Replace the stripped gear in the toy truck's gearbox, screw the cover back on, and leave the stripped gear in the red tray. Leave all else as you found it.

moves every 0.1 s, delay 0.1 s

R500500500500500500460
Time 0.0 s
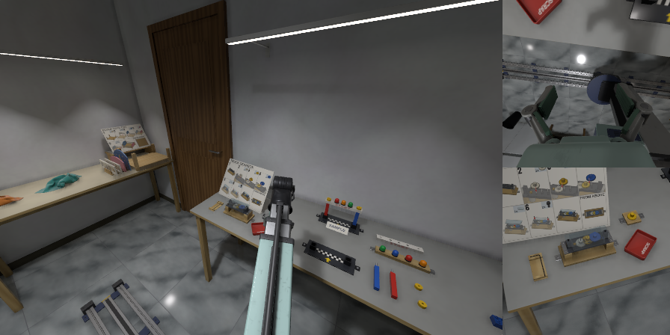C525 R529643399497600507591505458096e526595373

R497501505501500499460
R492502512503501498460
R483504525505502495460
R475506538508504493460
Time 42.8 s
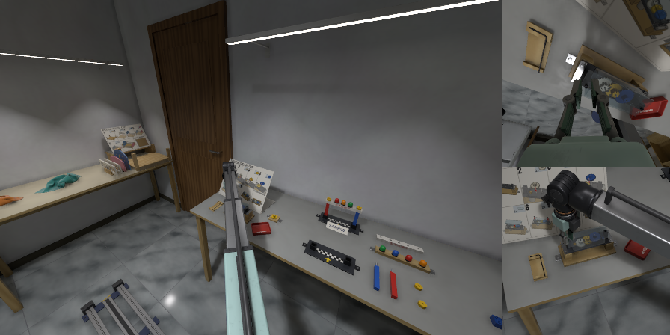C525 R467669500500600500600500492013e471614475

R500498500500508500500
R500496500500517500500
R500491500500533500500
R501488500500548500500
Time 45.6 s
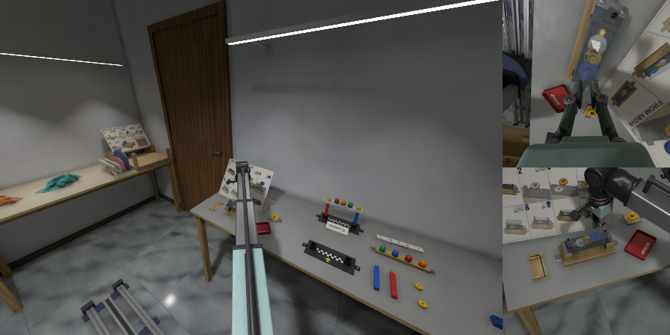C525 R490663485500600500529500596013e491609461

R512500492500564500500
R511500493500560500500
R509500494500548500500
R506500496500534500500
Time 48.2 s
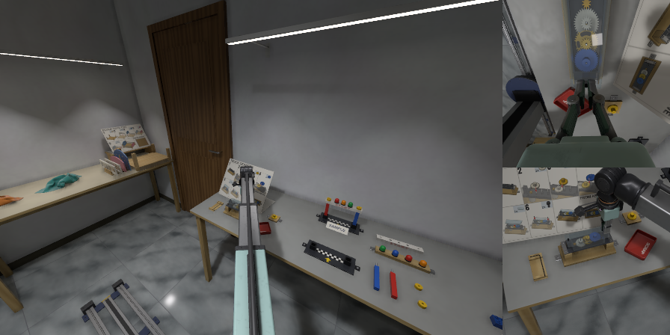C525 R495669481500600500543500590005e496615456

R500500500500432500500
R500500500500432500500
R500500500500432500500
R500500500500433500500
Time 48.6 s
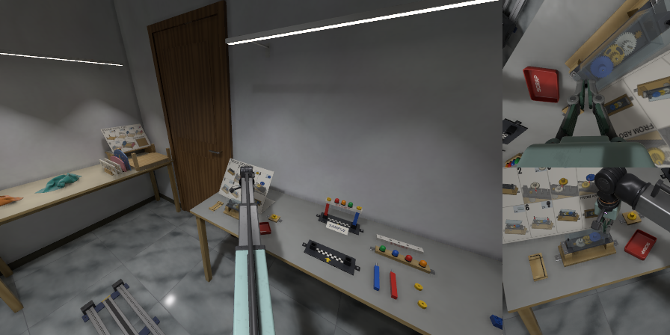C525 R495669481500600500462500593005e496615456

R500500500500433500500
R500500500500433500500
R500500500500432500500
R500500500500432499500
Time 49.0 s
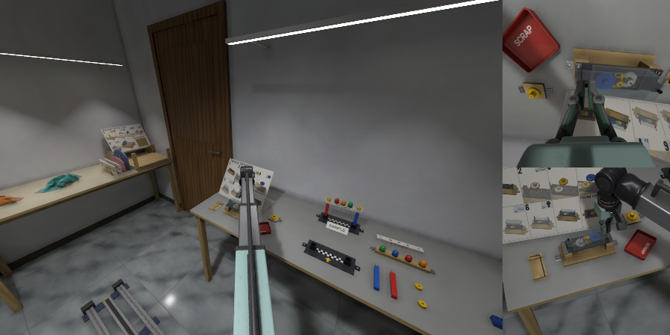C525 R495669481500600500403500525005e496615456

R500500500500432499500
R500500500500433500500
R500501500500433500500
R500501500500433500500
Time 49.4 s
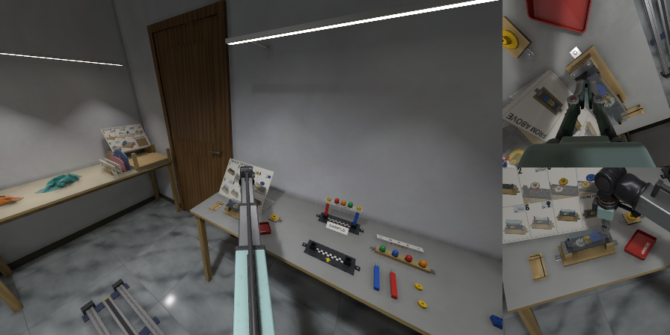C525 R495669481500600500416500446005e496615456

R500501500500432500500
R500501500500432500500
R500501500500432500500
R500501500500433500500
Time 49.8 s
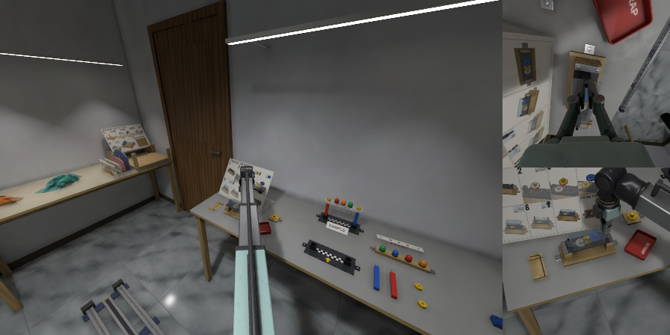C525 R495669481500600500473500404005e496615457

R500501500500433500500
R500501500500433500500
R500501500500432500500
R500501500500432500500
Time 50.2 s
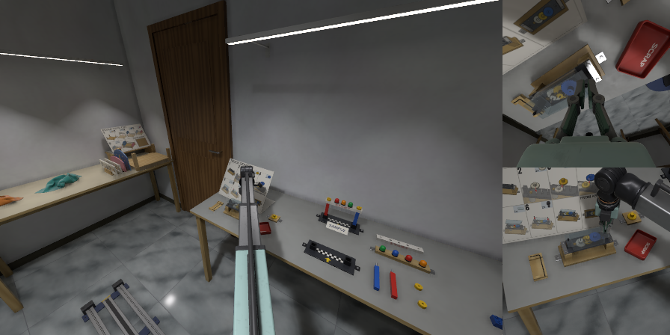C525 R495669481500600500561500421005e496615457

R500501500500436500500
R500501500500456500500
R500501500500478500500
hold
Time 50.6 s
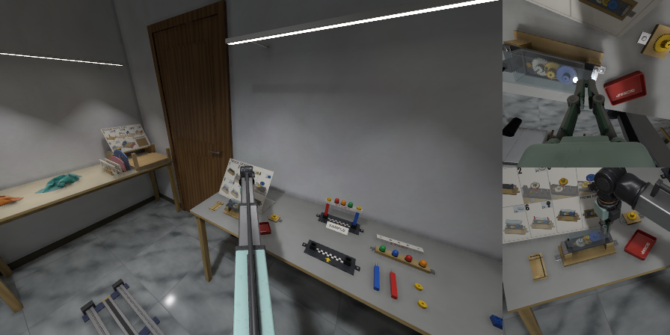C525 R495669481500600500597500474005e496615457

hold
hold
R500501500500523500510
R500501500500546500507
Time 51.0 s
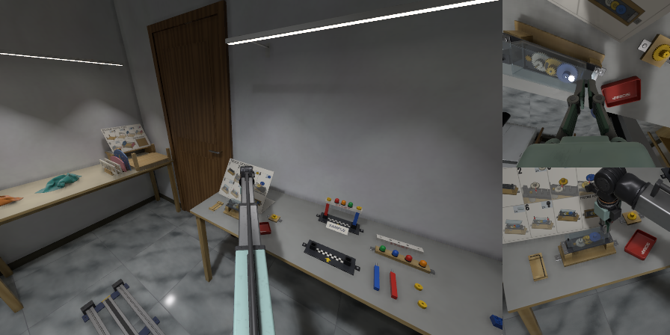C525 R495669481500600500598500479005e496615457

R500501500500563500500
R500501500500567500500
R500500500500568500500
R500500500500567500500
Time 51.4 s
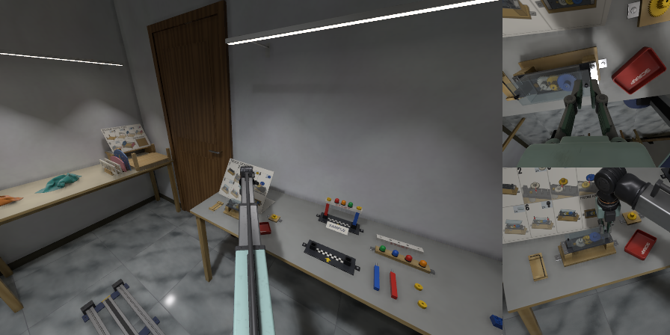C525 R495669481500600500566500425013e496615457

R500500500500567500500
R500500500500567500500
R500500500500568500500
R500500500500568500500
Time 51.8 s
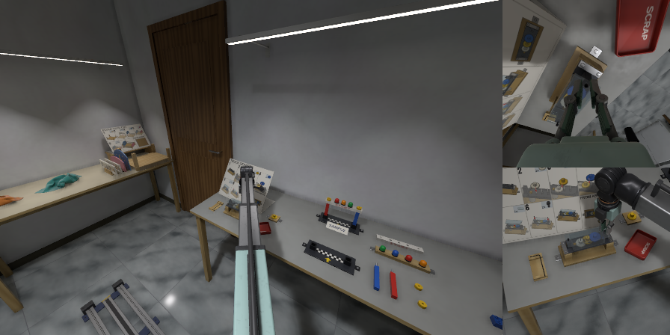C525 R495669481500600500480500402013e496615456

R500500500500568500500
R500500500500567500500
R500500500500567500500
R500500500500567500500
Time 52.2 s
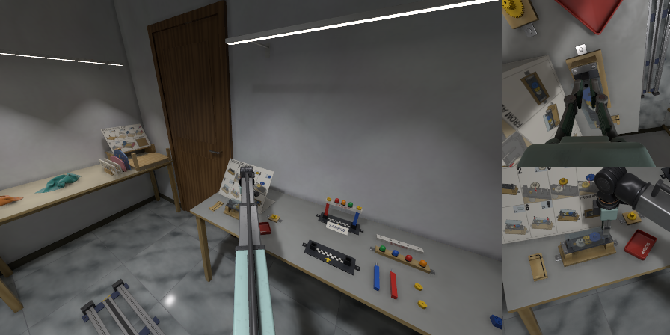C525 R495669481500600500420500440013e496615456

R500500500500568500500
R500500500500568500500
R500500500500568500500
R500500500500567501500
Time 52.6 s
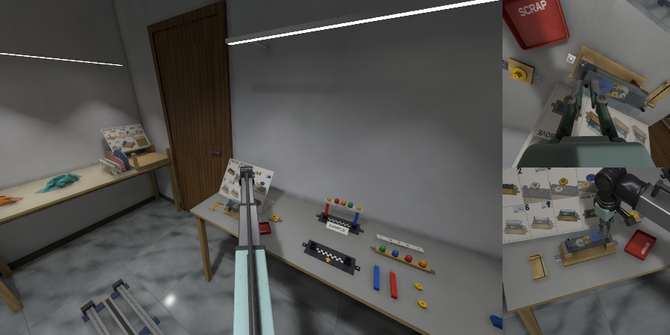C525 R495669481500600500404500529013e496615456

R500500500500567501500
R500500500500567500500
R500500500500568500500
R500500500500568500500
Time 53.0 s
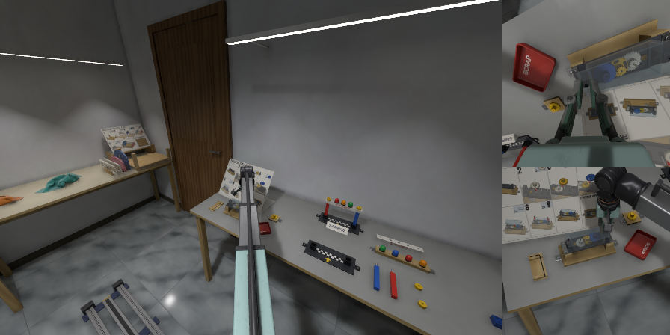C525 R495669481500600500447500585013e496615456

R500500500500568500500
R500500500500567500500
R500500500500567500500
R500500500500567500500
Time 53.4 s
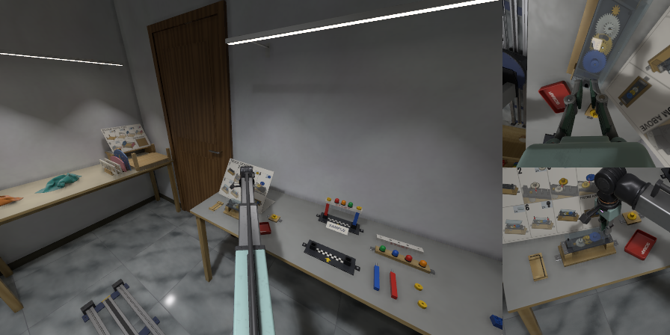C525 R495669481500600500537500593013e496615456

R500500500500568500500
R500500500500564500500
R500500500500544500500
R500500500500519500487
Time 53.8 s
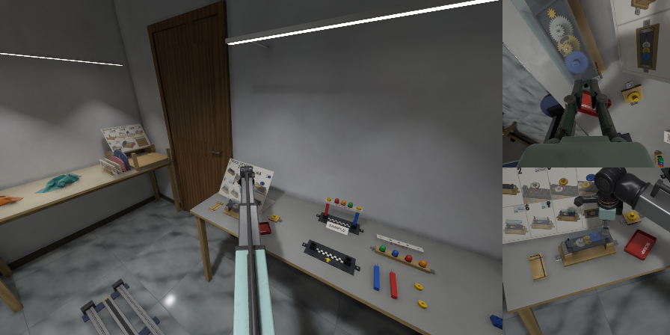C525 R495669481500600500589500546013e496615457

R500500500500484500500
R500500500500456500500
R500500500500439500500
R500500500500434500500
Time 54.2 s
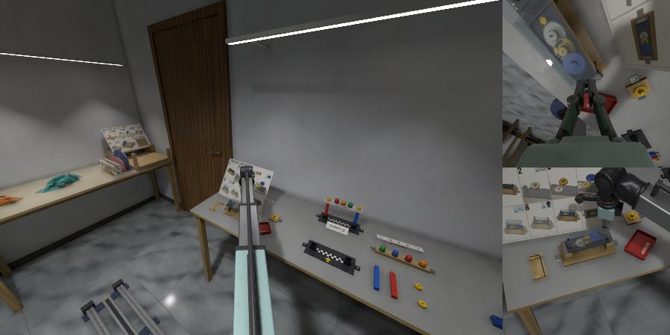C525 R495669481500600500587500549005e496615457

R500500500500433500500
R500500500500432500500
R500500500500432500500
R500500500500432500500
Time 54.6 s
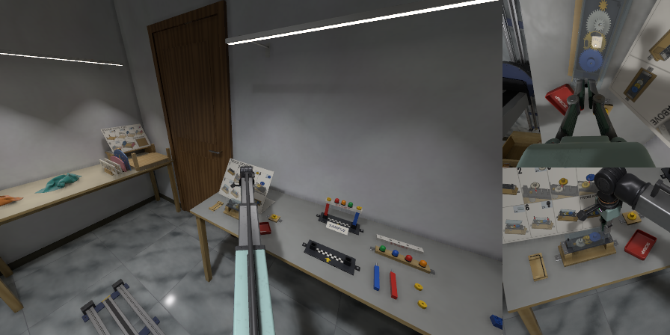C525 R495669481500600500513500599005e496615456

R500500500500433500500
R500500500500433500500
R500500500500433500500
R500500500500432500500
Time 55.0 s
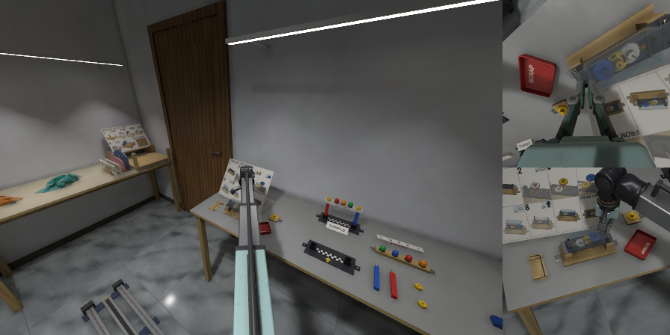C525 R495669481500600500444500583005e496615456

R500501500500432500500
R500501500500432500500
R500501500500433500500
R500501500500433499500
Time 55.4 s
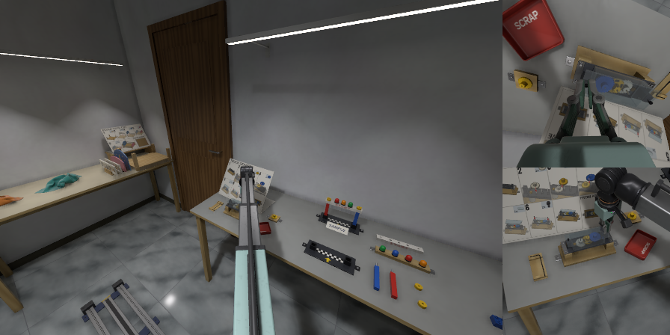C525 R495669481500600500400500504005e496615456

R500501500500433499500
R500501500500432499500
R500501500500432500500
R500501500500432500500
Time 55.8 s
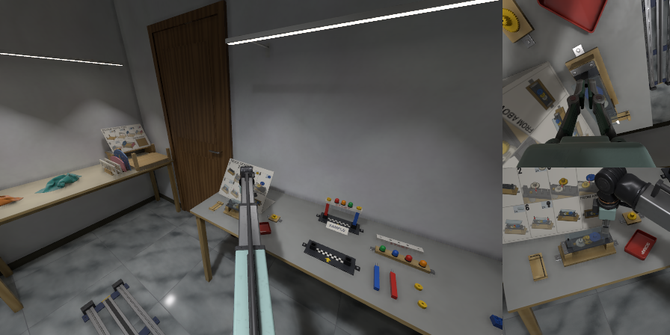C525 R495669481500600500422500437005e496615456

R500501500500433500500
R500501500500433500500
R500501500500433500500
R500501500500432499500
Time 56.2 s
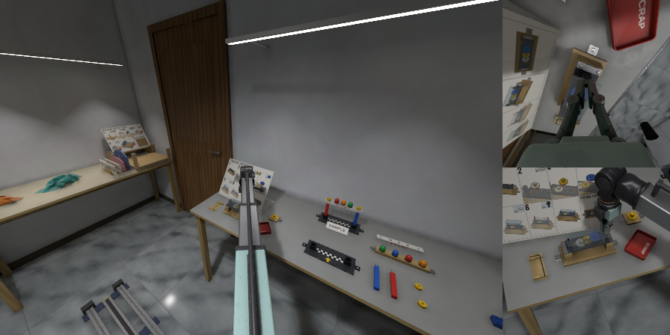C525 R495669481500600500504500400005e496615456

R500501500500432499500
R500501500500432500500
R500501500500433500500
R500501500500437500500
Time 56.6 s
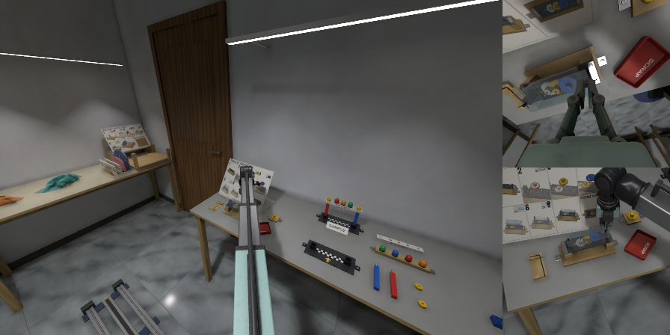C525 R495668481500600500569500428005e496615456

R500501500500456500500
R500501500500477500500
hold
hold
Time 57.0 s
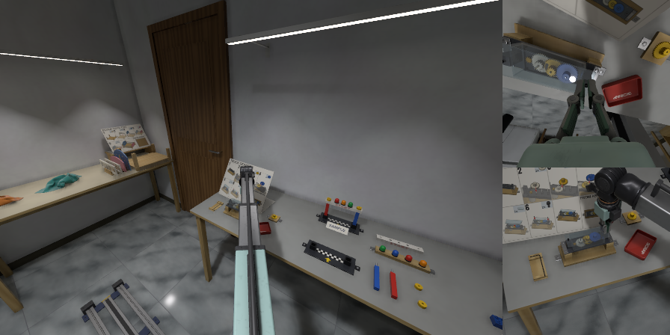C525 R495668481500600500598500480005e496615456

hold
R500501500500524500510
R500501500500547500507
R500501500500563500500
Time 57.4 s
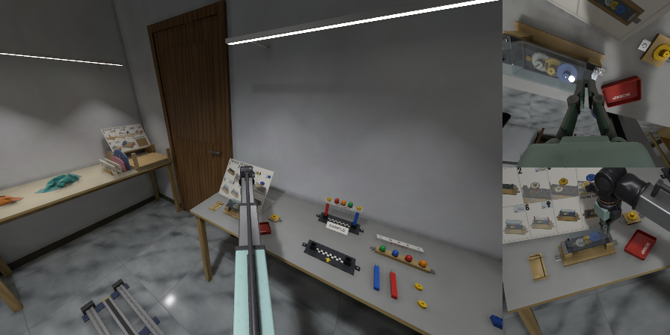C525 R495668481500600500594500467013e496615456

R500500500500567500500
R500500501500567500500
R500500501500568500500
R500500500500568500500
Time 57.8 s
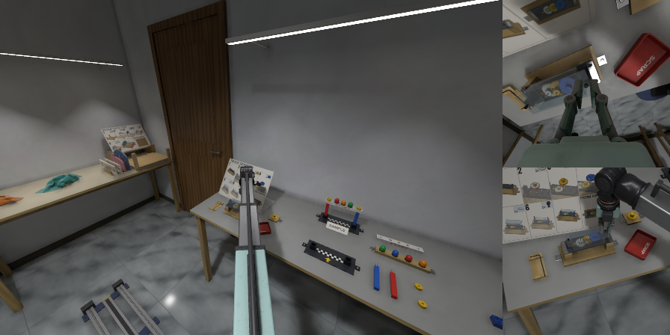C525 R495669481500600500541500409013e496615456

R500500500500568500500
R500500500500567500500
R500500500500567500500
R500500500500567500500
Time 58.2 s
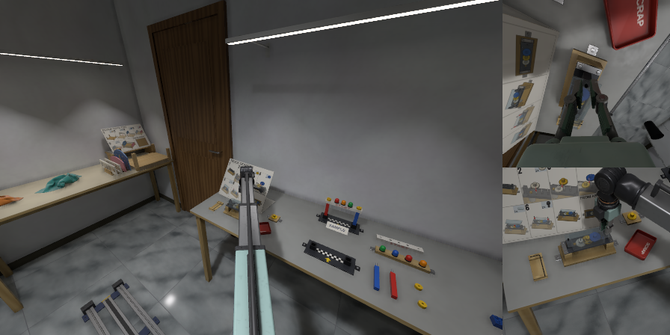C525 R495669481500600500469500405013e496615457

R500500500500567500500
R500500500500568500500
R500500500500568500500
R500500500500568500500
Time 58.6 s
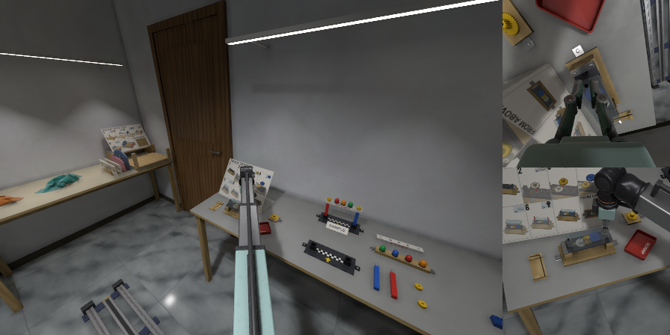C525 R495669481500600500405500468013e496615457

R500500500500567500500
R500500500500567500500
R500500500500567500500
R500500500501568500500
